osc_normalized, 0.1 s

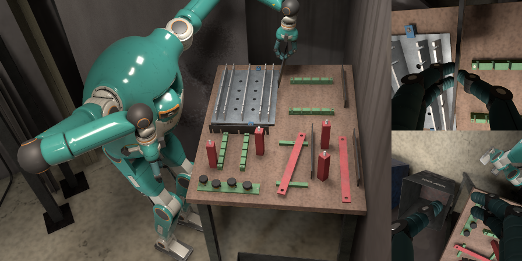R 310 -322 258, 0 0 -100, -68 73 0, 39, tips 0 -29 146, 12 27 147, -12 27 147. L 381 532 127, -10 -3 -99, 97 24 -10, 0, tips 0 7 145, 12 -8 146, -12 -8 146. Base. Camera 977 -945 1267, -44 57 -69, 86 50 -14

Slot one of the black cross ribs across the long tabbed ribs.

[0.000, 0.000, 0.000, 0.000, 0.000, 0.000, 0.37, 0.000, 0.000, 0.000, 0.000, 0.000, 0.000, 0.000, 0.000, 0.000, -0.036, -0.008, 0.064, -0.020, 0.001, -0.105, 0.99, 0.000, 0.000, 0.000, 0.000, 0.000, 0.000, 0.000, 0.000, 0.000, 0.000, 0.000, 0.000]
